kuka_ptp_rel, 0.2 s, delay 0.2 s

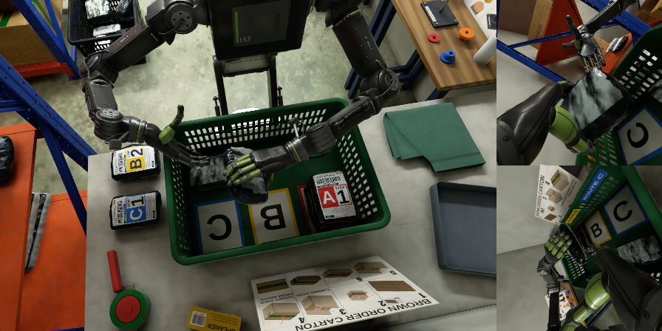R joints 13 63 1 109 126 -70 85, 405 -224 358, -14 98 16, 57 21 -80, 96, tips 15 -36 106, 21 130 107, 4 130 108, -12 131 105, -30 123 86. L joints 63 22 -65 90 95 -33 -54, 521 -118 270, 37 -56 -74, 12 82 -56, 96, tips 15 12 122, 21 -117 116, 4 -114 120, -13 -112 119, -28 -110 98. Torso joints 457. Base. Camera 835 -171 1087, -40 7 -91, 18 98 -1

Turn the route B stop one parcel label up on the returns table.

R: PTP_REL {A1 0.52, A2 -3.59, A3 -3.36, A4 -0.14, A5 0.91, A6 3.03, A7 3.64}
L: PTP_REL {A1 -2.99, A2 1.40, A3 5.05, A4 2.59, A5 7.05, A6 -0.59, A7 -7.47}
SET_torso({t1 -1.0})
